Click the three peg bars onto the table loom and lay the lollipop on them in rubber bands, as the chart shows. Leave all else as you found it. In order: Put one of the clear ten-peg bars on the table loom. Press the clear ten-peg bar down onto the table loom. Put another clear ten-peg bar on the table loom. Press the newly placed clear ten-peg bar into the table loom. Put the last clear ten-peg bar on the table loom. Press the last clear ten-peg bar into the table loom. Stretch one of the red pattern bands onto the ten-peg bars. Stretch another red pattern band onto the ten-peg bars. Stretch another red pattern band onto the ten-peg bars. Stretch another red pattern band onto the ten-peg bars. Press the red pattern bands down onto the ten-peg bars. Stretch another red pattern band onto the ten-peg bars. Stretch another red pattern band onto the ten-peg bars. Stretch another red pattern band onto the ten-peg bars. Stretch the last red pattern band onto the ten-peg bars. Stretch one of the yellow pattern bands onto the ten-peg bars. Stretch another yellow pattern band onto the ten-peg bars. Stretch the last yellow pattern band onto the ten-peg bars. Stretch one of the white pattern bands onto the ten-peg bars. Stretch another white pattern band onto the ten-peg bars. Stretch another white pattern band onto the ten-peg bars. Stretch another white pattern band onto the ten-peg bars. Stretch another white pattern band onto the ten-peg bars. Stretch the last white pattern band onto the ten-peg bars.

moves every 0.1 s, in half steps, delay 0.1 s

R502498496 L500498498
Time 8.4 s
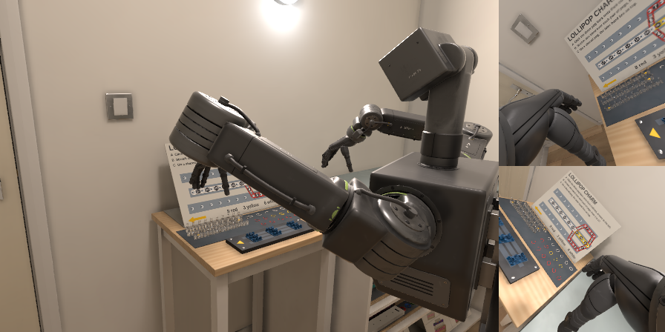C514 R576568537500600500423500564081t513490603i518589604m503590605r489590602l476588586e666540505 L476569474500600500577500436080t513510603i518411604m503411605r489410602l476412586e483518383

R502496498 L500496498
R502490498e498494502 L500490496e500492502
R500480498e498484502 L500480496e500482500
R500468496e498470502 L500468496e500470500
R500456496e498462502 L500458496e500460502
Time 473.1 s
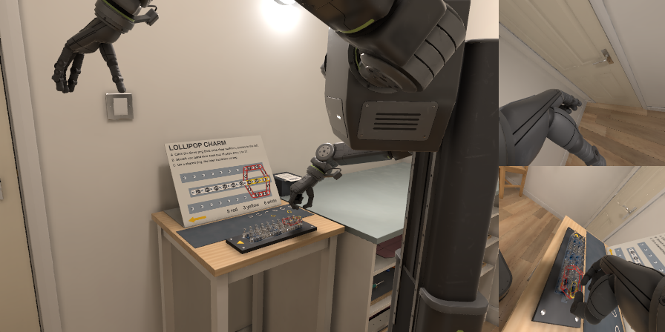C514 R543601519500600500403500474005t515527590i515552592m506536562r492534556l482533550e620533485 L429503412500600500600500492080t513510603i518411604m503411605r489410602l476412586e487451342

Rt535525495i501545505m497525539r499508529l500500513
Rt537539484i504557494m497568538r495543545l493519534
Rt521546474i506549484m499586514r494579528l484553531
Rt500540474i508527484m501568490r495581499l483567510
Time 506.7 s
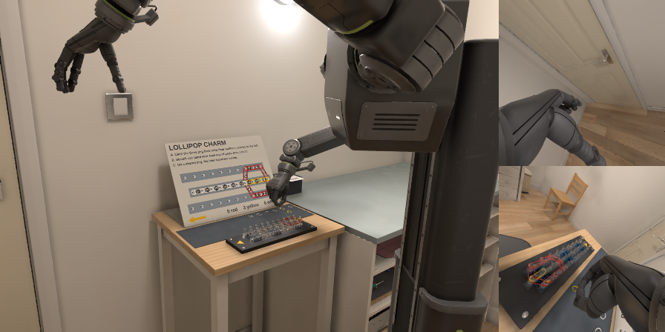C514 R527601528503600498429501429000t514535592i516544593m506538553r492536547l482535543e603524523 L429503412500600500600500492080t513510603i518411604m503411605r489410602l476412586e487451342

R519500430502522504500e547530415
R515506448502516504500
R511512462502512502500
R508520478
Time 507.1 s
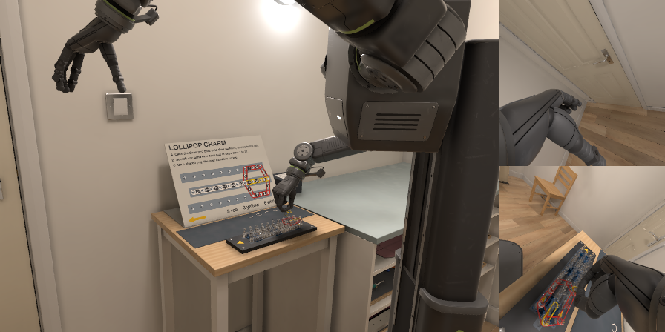C514 R530601514500600500419500441000t514535592i516544593m506538553r492536547l482535543e612530509 L429503412500600500600500492080t513510603i518411604m503411605r489410602l476412586e487451342

R508524490
R508520498
R510514502
R510506504
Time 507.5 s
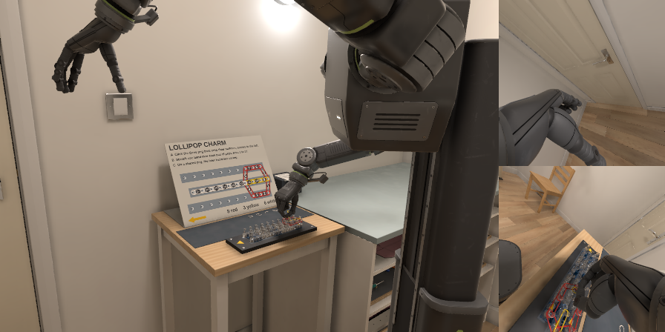C514 R532605512500600500418500443000t514535592i516544593m506538553r492536547l482535543e613531506 L429503412500600500600500492080t513510603i518411604m503411605r489410602l476412586e487451342

R510504504
R512502502
R512502500
R512504498
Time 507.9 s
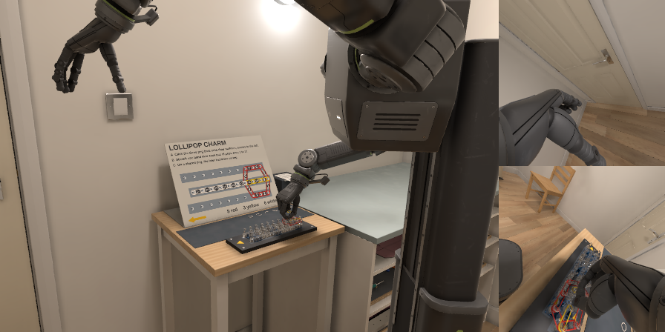C514 R533606512500600500418500443000t514535592i516544593m506538553r492536547l482535543e613531505 L429503412500600500600500492080t513510603i518411604m503411605r489410602l476412586e487451342

R510504498
R502504504
R496502512
R494500514
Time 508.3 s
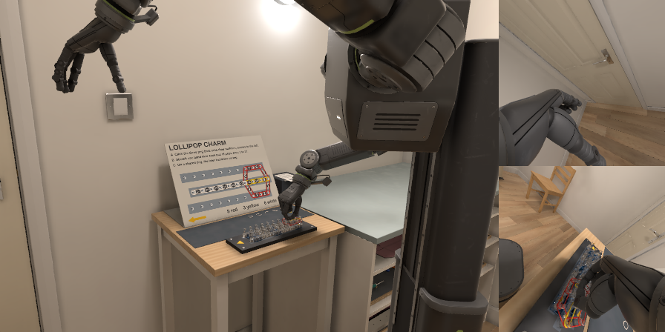C514 R534607512500600500418500443000t514535592i516544593m506538553r492536547l482535543e614531505 L429503412500600500600500492080t513510603i518411604m503411605r489410602l476412586e487451342

R500500512
R506500506
R514498504
R520498502
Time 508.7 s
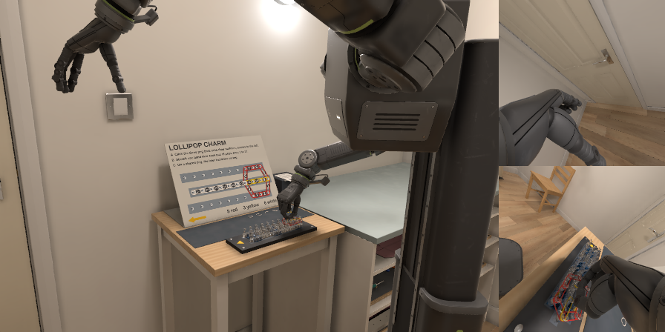C514 R534607515500600500418500443000t514535592i516544593m506538553r492536547l482535543e613531506 L429503412500600500600500492080t513510603i518411604m503411605r489410602l476412586e487451342

R522500504t501507496
R524500506t500505497i501494497m500500501r500500501e510498486
R524500508i501495497m500500502r500500502l500500501e510502480
R526500508m500499503r500499503l500499502e510506474
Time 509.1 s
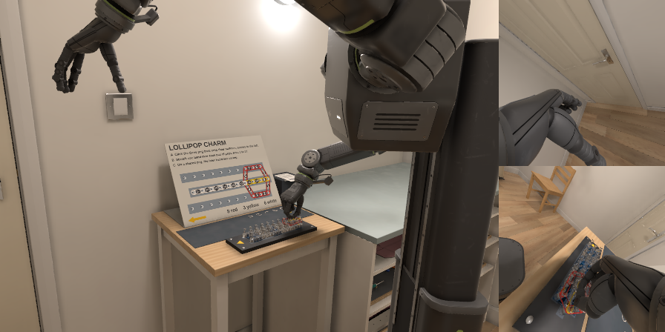C514 R537607516500600500418500443000t514536592i516544593m506538553r492536547l482535543e614530505 L429503412500600500600500492080t513510603i518411604m503411605r489410602l476412586e487451342

R526502506e510508474
R526504506t501503498i502492495e508510474
R524506506i502489494e504512476
R518506508t501502499r500500499e498514480
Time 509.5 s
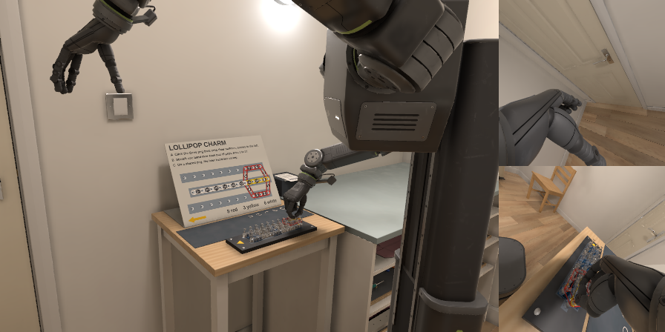C514 R539607516500600500418500443000t514540589i515550595m506537556r492535550l482534545e616531501 L428503411500600500600499492080t513510603i518411604m503411605r489410602l476412586e487451342

R512506512t501502499i503485493m500501499l501501499e494516486
R506506516i503483492m500501498r500501498
R504506518t500502499l500501498
R494500516500508500500i496489493m500500498
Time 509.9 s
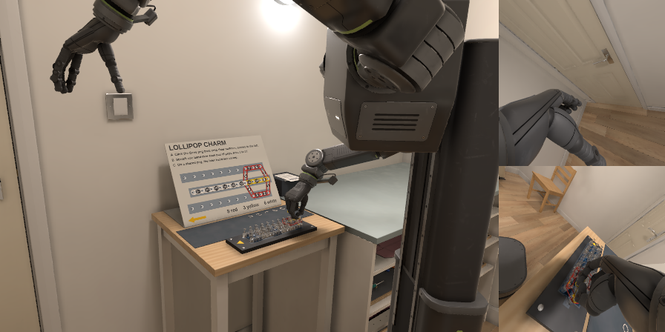C514 R541607518500600500418500443000t515540589i521547595m506537555r492535549l482535544e615533498 L428503411500600500600500492080t513510603i518411604m503411605r489410602l476412586e487451342

R492498514500516500500r499501499
R490496512500526500500
R492496508500532500500
R496498502500534500500r500500499
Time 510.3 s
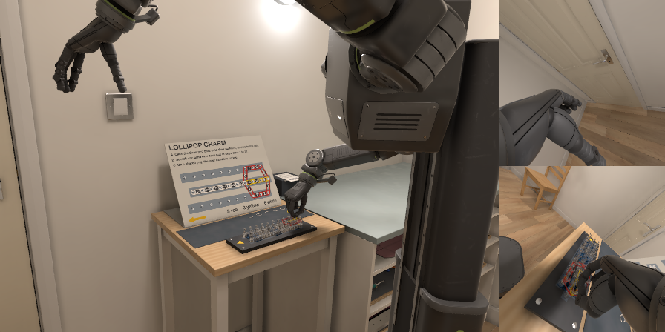C514 R540607520500600500414500450000t513538590i518545594m506537553r491536548l482535543e615534497 L429503412500600500600500492080t513510603i518411604m503411605r489410602l476412586e487451342

R502500496500534500500
R504500494500532500500
R504502492502528502500
R502504494502518502500
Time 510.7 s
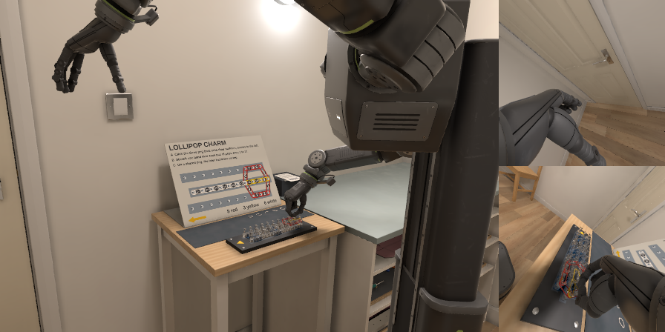C514 R539607520500600499406500467000t513538590i518545594m506537553r491536547l481535543e616535492 L429503412500600500600500492080t513510603i518411604m503411605r489410602l476412586e487451342

R502504494t502505497
Rt502504497i500493495
Rt502505497i500493495
R502502496t502506497
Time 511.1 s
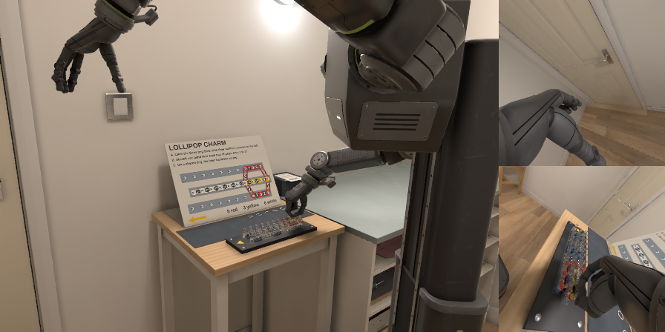C514 R539608520500600500403500475000t514537590i518543593m506537553r491536547l481535543e617536489 L429503412500600500600500492080t513510603i518411604m503411605r489410602l476412586e487451342

hold
hold
hold
hold
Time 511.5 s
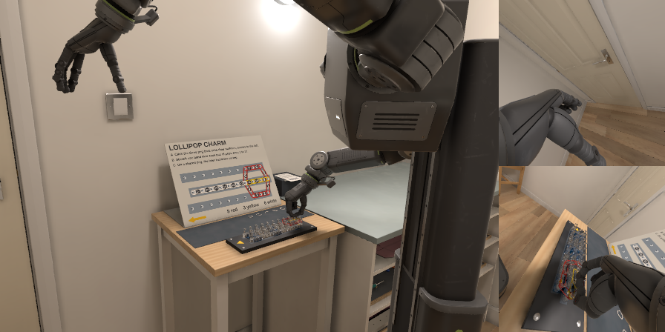C514 R539608520499600500403499475000t515537590i521542592m506537553r491536547l481535543e617536489 L429503412500600500600500492080t513510603i518411604m503411605r489410602l476412586e487451342

hold
hold
hold
hold
